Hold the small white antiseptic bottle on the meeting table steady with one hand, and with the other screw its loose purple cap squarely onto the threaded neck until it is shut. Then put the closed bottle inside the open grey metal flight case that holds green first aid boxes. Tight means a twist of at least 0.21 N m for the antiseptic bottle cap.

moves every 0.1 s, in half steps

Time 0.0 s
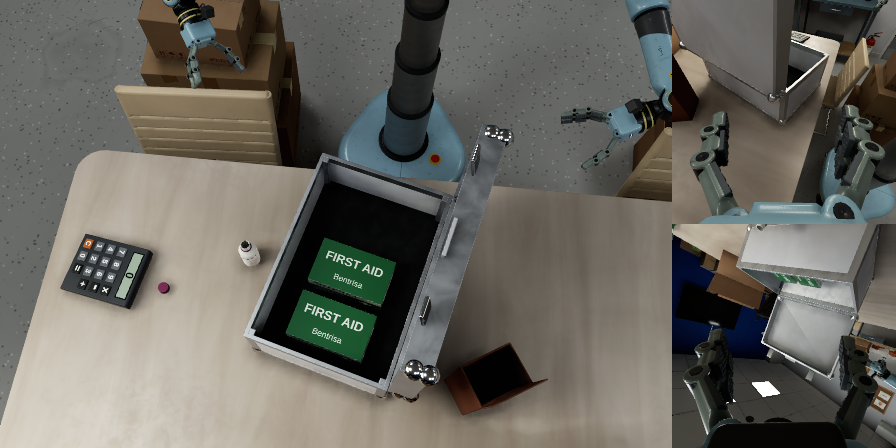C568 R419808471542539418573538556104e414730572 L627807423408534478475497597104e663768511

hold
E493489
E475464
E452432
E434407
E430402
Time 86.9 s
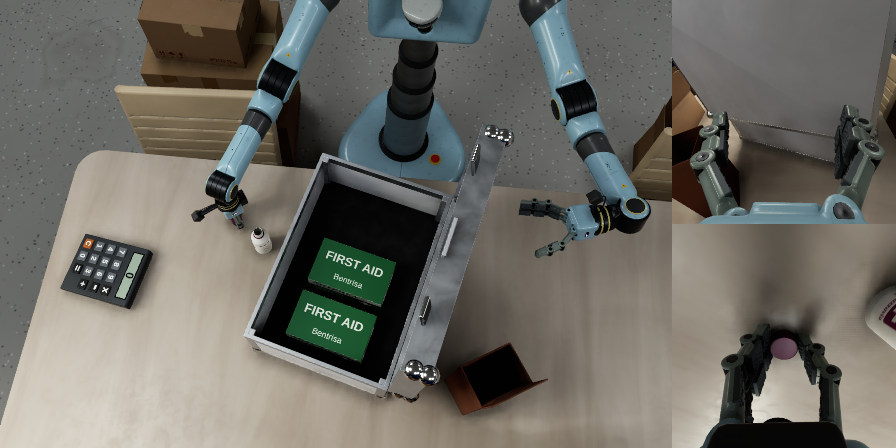C568 R417901414500600500548500412028e451832485 L598815372401509489491527596104e637818456

R499430498498506501500
R498412497498518501500
R497410486497538499500
R493418472495566498500
R494428464492584498500
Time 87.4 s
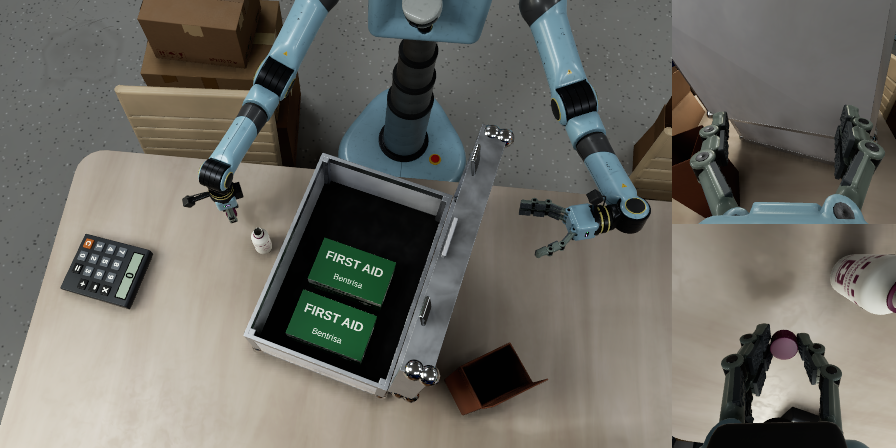C568 R416881411499600497523497403029e449830485 L598815372401509489491527596104e637818456

R496434464490592499500
R499440466492592498500
R503444469494592497500
R511452471494592494500
R518460474494592494500
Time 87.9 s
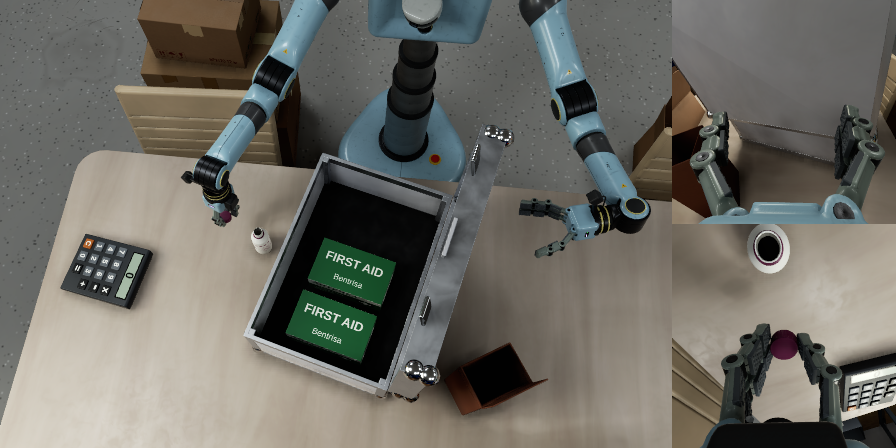C568 R416867403497600492446492416029e450821479 L598815372401509489491527596104e637818456

R525470479496594493500
R530480481500594491500
R539488483501592490500
R542494485504592491500
R549502489505592493500
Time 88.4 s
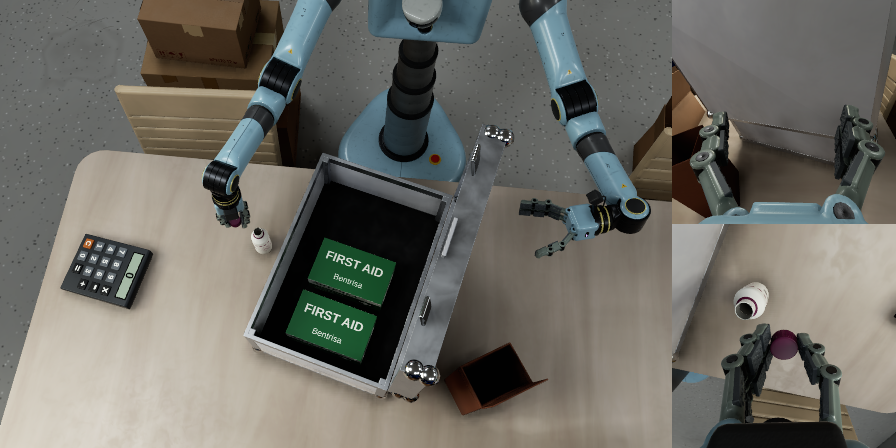C568 R423862398497600494404496474029e455816474 L598815372401509489491527596104e637818456

R553506488507590492500
R550516488506574494500
R540526482504546495500
R529528482502522499500
R513514490500508500500
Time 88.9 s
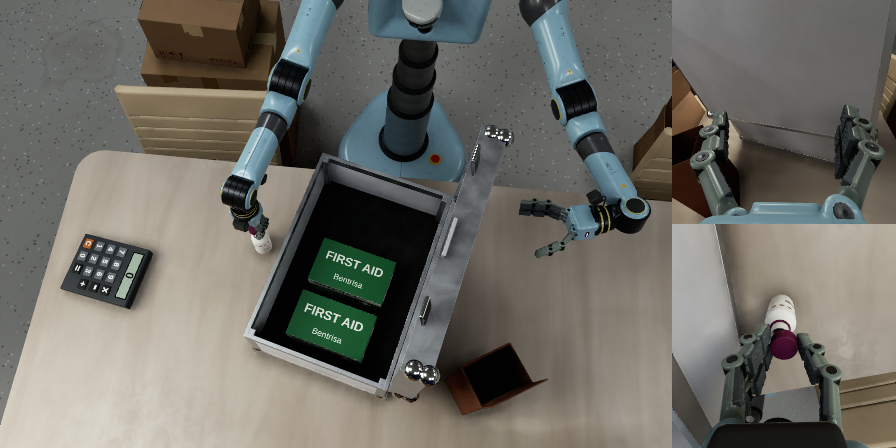C568 R435867394500600500406500533029e462810469 L598815372401509489491527596104e637818456

hold
R498498501
hold
hold
hold
R501500502
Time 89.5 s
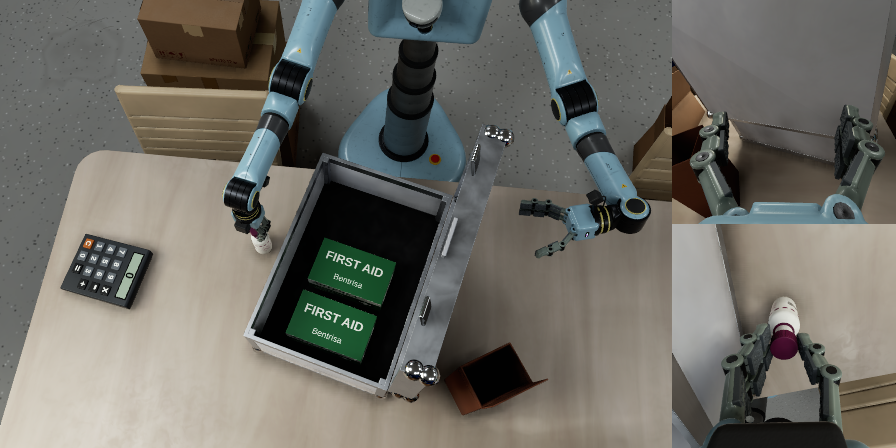C568 R436868393500600500406500535029e462810468 L598815372401509489491527596104e637818456

R500504504
R503506505
R501508506
R503506505
R503506505
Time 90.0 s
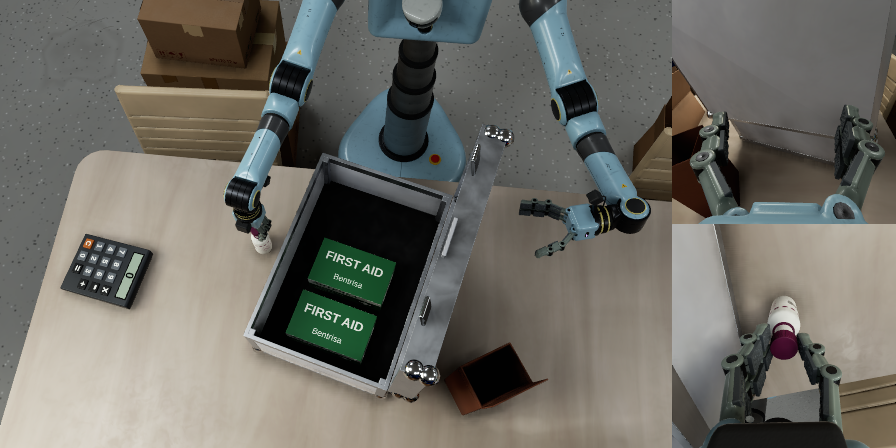C568 R436869394500600500406500535029e462813469 L598815372401509489491527596104e637818456

R502506503
R501506502
R499508503
R501508502
R500508500
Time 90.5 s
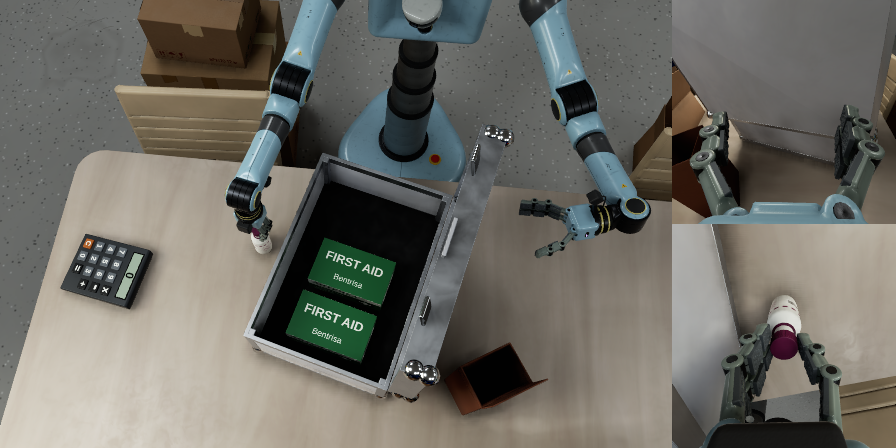C568 R436871395500600500406500535029e462815470 L598815372401509489491527596104e637818456

R500508500
R500506500
R499506503
R501506502
R500504500
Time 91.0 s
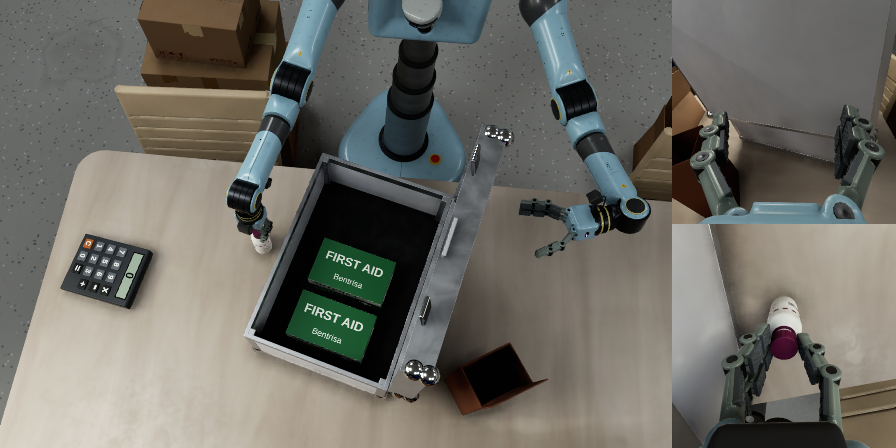C568 R436873394500600500406500535029e462815470 L598815372401509489491527596104e637818456

R500504500
hold
R500500500
hold
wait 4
R498500501500500500540
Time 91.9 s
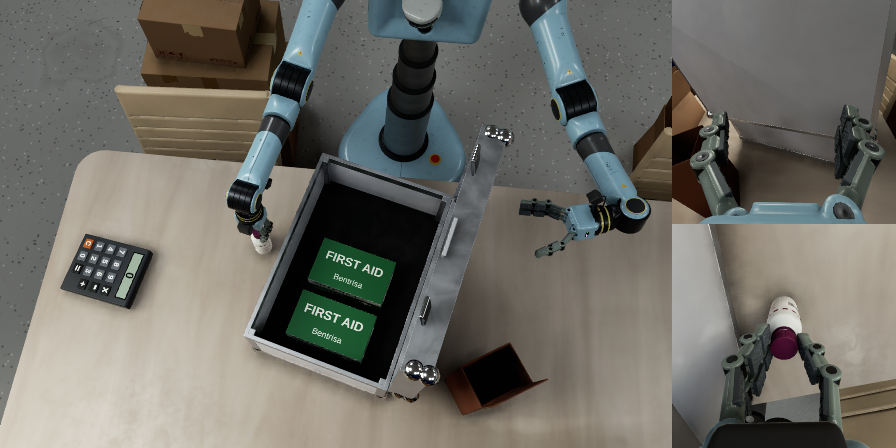C568 R436873394500600500406500535029e463814470 L598815372401509489491527596104e637818456

R499500503499500498540
R501500502499500498540
R500498500500500500540
hold
hold
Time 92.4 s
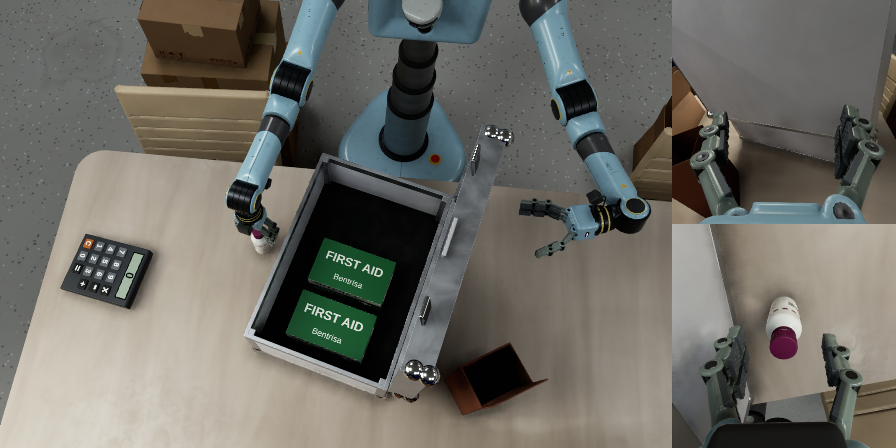C568 R436873394500600500406500535078e462813469 L598815372401509489491527596104e637818456

R499502503
R498514501489500504500
R499530498475500509500
R499548498461500513500
R498556497453500515500
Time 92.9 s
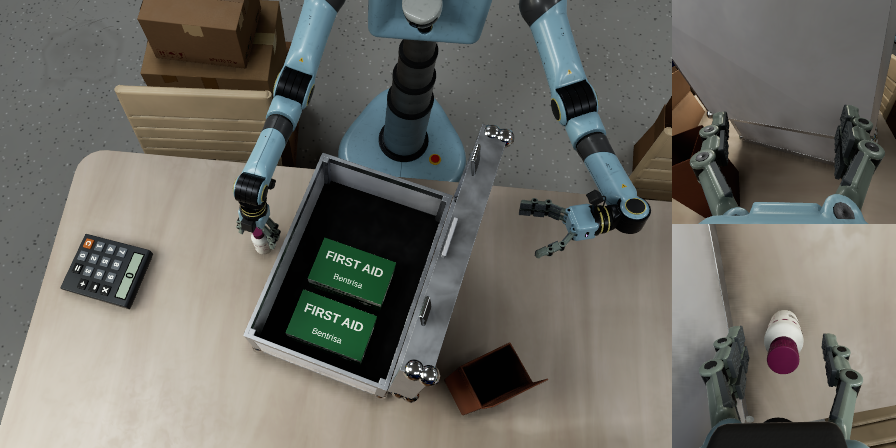C568 R436880394493598481406500535078e462830478 L598815372401509489491527596104e637818456

R499554498456500516500
R499542498462500514500
R499524498475500509500
hold
hold
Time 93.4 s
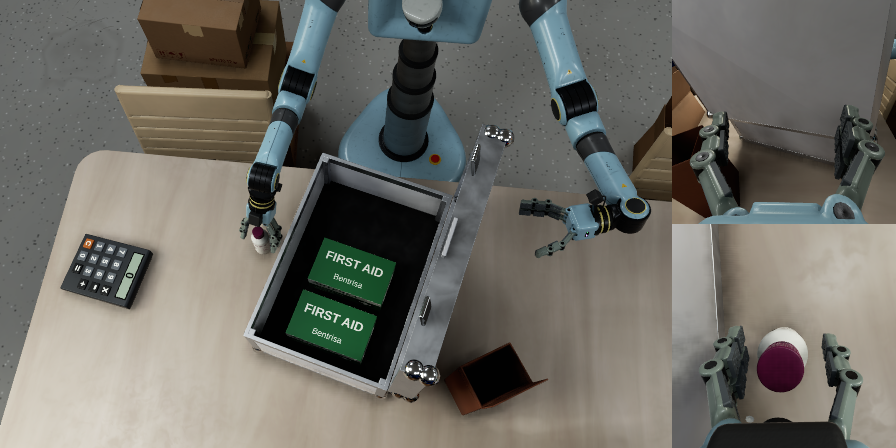C568 R436888393485590460406500535078e463847492 L598815372401509489491527596104e637818456

hold
R501500502500500500463
hold
hold
hold
hold
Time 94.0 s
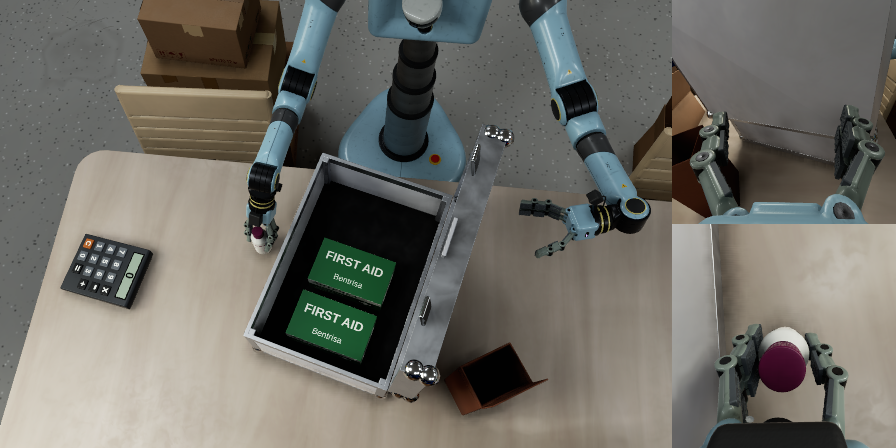C568 R436888393485590460406500535045e463847492 L598815372401509489491527596104e637818456

hold
R500498500
R500484500
R500466500
R500454500
R499454503
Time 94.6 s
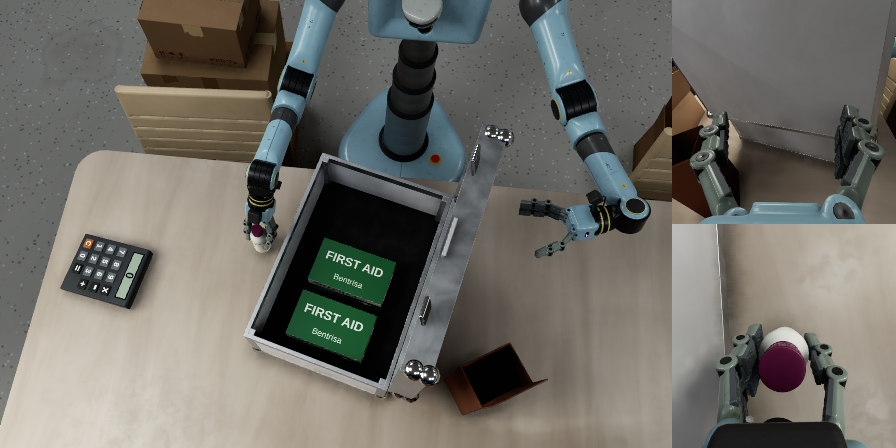C568 R436883393485590460406500535045e463846492 L598815372401509489491527596104e637818456

R499468503
hold
hold
hold
R502496499 L501498502
R500492500e500492500 L501492502e500492500
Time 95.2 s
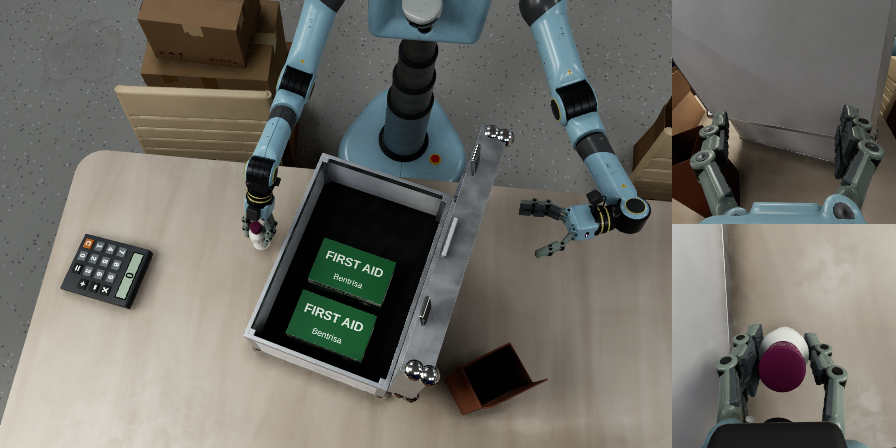C568 R436879393485590460406500535045e462845491 L598815372401509489491527596104e637818456

R500482500e500484500 L501484502e500482500
R501474502e501474502 L499472503e498472501
R501466502e501466502 L499466503e498462501
R501458502e501458502 L501458502e498452501
R498452501e500452500 L501452502e498448501
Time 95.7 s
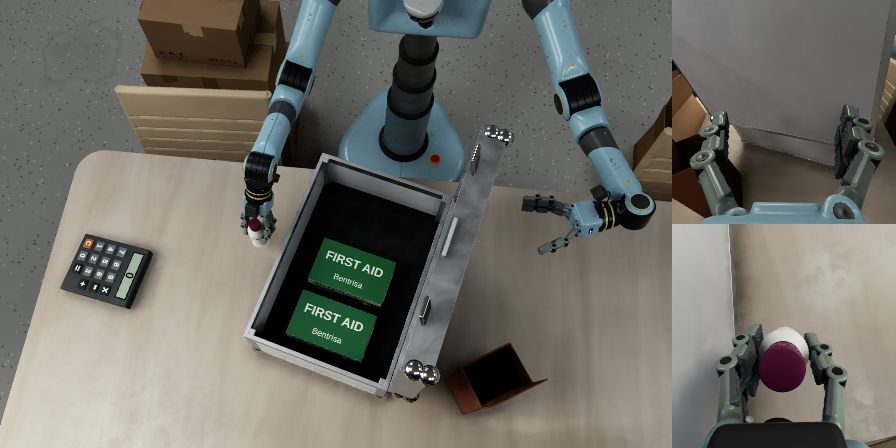C568 R436873393485590460406500535045e462838491 L598809372401509489491527596104e636810456

R501444502e500450500 L498444501e498446501
R501444502e500450500 L498446501e497446499
R501448502e500452500 L501450502e498446501
R500452500e500452500 L501454502e500448500
R500454500e500454500 L501454502e500448500
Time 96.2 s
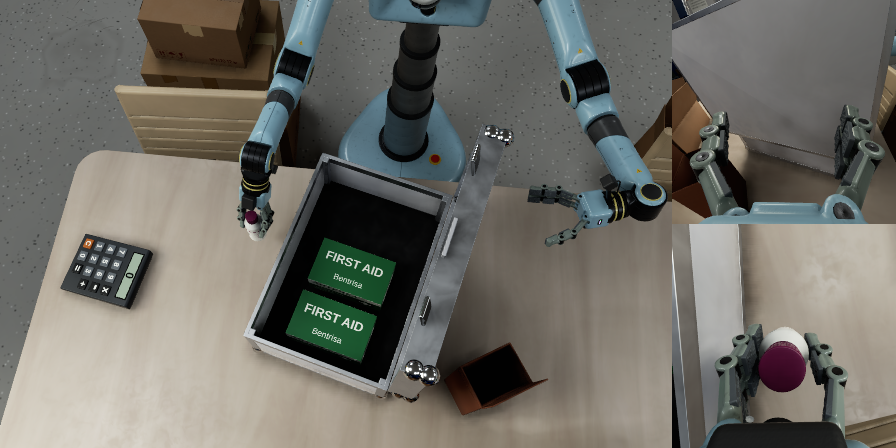C568 R436860393485590460406500535045e462826491 L598796372401509489491527596104e636797456

R500456500e501454502 L500456500e498450501
R499456503e499456503 L501456502e500450500
R499456503e499456503 L500456500e498450501
R501454502e498454501 L501454502e500452500
R501456502e500454500 L501456502e498452501
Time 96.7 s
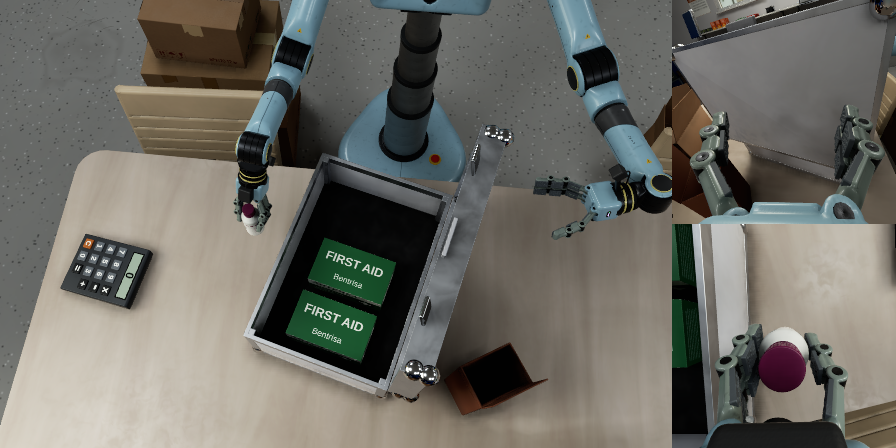C568 R436848393485590460406500535045e463814491 L598784372401509489491527596104e636784456

R500456500e501454502 L501458502e498452501
R501454502e500454500 L500456500e498452501
R501454502e500456500 L498454501e498452501
R501454502e500456500 L499456503e500454500
R498454501e498454501 L501454502e500452500
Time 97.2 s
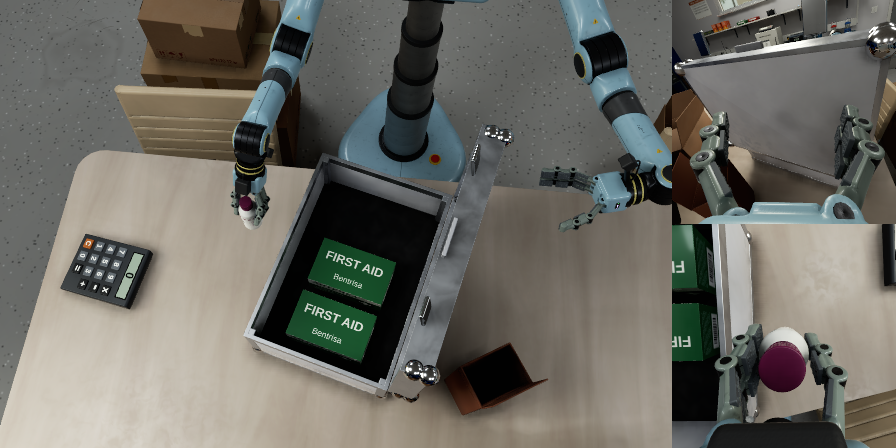C568 R436837393485591460406500535045e463803491 L598773372401509489491527596104e636772456

R500454500e500454500 L501456502e500452500
R500452500e500454500 L500454500e500452500
R501456502e500456500 L499458503e500454500
R501454502e498456501 L501456502e500454500
R501454502e498456501 L501454502e500454500
